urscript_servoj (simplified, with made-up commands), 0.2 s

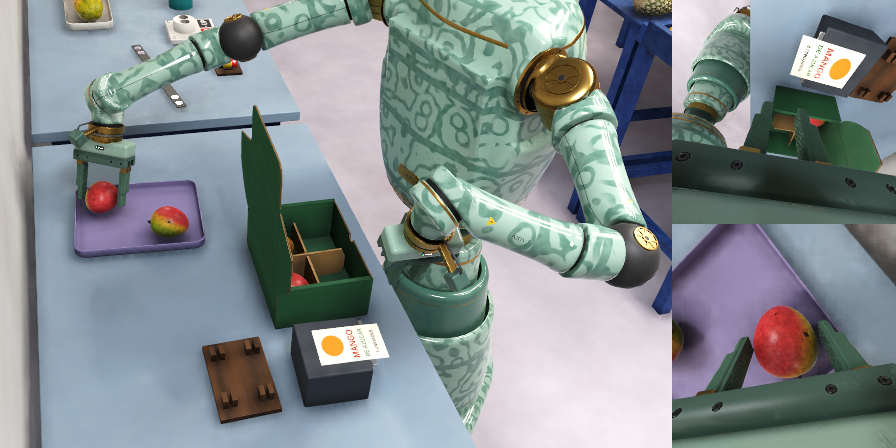R joints 71 29 -68 30 109 -71 -30, 657 -352 837, 27 26 -93, 67 -74 -1, 75. L joints 60 62 -43 109 141 -125 -22, 417 290 1026, -11 -32 -94, 94 -34 0, 26. Torso joints 343. Base. Camera 1072 905 1822, -50 -60 -62, -81 58 9
right: servoj([1.2474, 0.5135, -1.1907, 0.5235, 1.8964, -1.2476, -0.5228])
right: rq_move(81)
left: servoj([1.0449, 1.0767, -0.7541, 1.9083, 2.4603, -2.1847, -0.3882])
left: rq_move(194)
set_torso([0.343])
set_base([0.000, 0.000, 0.0000])

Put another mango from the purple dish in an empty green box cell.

right: servoj([1.2461, 0.5085, -1.1900, 0.5151, 1.8933, -1.2414, -0.5275])
right: rq_move(88)
set_base([0.000, 0.000, -0.0002])
